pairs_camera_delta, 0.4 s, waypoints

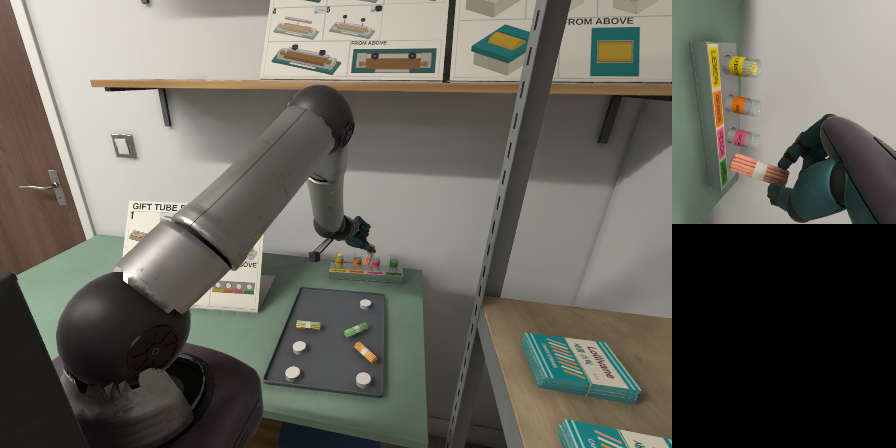R 101 70 1006, 75 50 43, -26 -37 89, 5, tips 15 34 124, 15 66 125, 7 44 67, -10 42 59, -21 40 54. Base. Camera 612, 1 -92 -40

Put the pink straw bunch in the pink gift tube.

position x=+22 y=-22 z=+69 rotation rx=+4.1 ry=+10.0 rz=-13.4 grip=-5 thumb thumb_x=+1 thumb_y=+6 thumb_z=-2 index index_x=+1 index_y=-6 index_z=-1 ring ring_x=+0 ring_y=-1 ring_z=+0 little little_x=+0 little_y=+0 little_z=+0 | base forward=+0 left=+0 turn_left=+0.0
